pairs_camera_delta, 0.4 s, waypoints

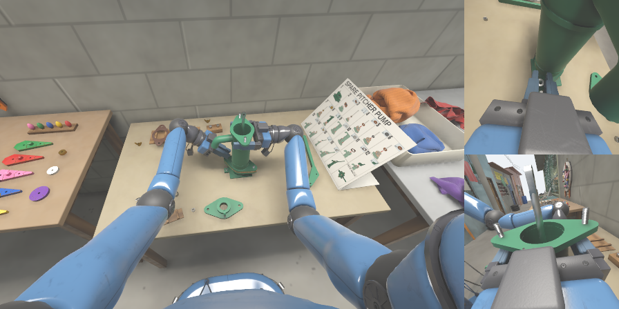R 10 -71 683, -99 3 -14, -11 -78 62, 94. L -23 -5 814, 81 44 38, -12 77 -63, 15. Base. Camera 716, 0 -63 -78

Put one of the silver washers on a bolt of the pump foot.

R: position x=+0 y=+0 z=+0 | L: position x=+2 y=+7 z=+8 grip=-3 | base forward=+0 left=+0 turn_left=+0.0
